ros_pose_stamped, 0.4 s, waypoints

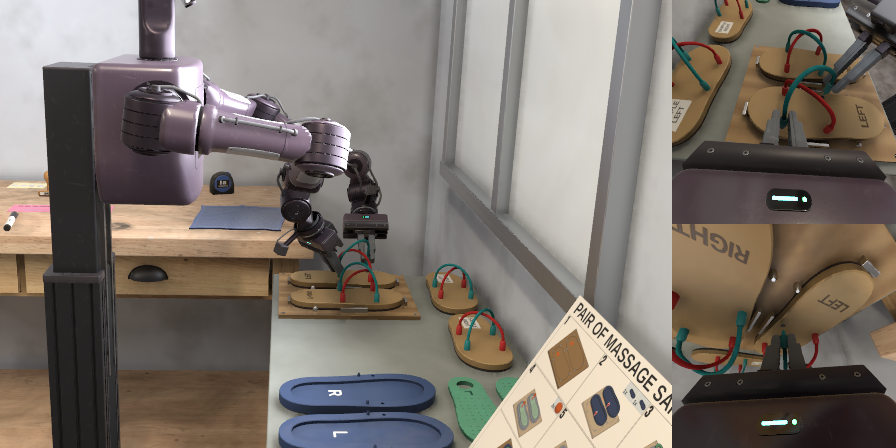R 436 160 65, 48 33 -81, -56 83 1, 11. L 521 237 65, 0 -80 -59, -100 0 0, 11. Base. Camera 278 -1625 657, 8 96 -26, 100 -8 4
right_pose: {position: {x: 0.4365, y: 0.1595, z: 0.0654}, orientation: {x: -0.278, y: 0.910, z: 0.094, w: 0.293}}
right_gripper: {position: 0.0105}
left_pose: {position: {x: 0.5206, y: 0.2375, z: 0.0655}, orientation: {x: 0.631, y: -0.632, z: 0.318, w: 0.320}}
left_gripper: {position: 0.0108}
base: {forward: 0.0000, left: 0.0000, turn_left: 0.000}

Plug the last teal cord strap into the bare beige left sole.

right_pose: {position: {x: 0.4353, y: 0.1576, z: 0.0533}, orientation: {x: -0.278, y: 0.908, z: 0.095, w: 0.297}}
right_gripper: {position: 0.0004}
left_pose: {position: {x: 0.5208, y: 0.2335, z: 0.0533}, orientation: {x: 0.630, y: -0.634, z: 0.319, w: 0.315}}
left_gripper: {position: 0.0000}
base: {forward: 0.0001, left: 0.0000, turn_left: 0.000}
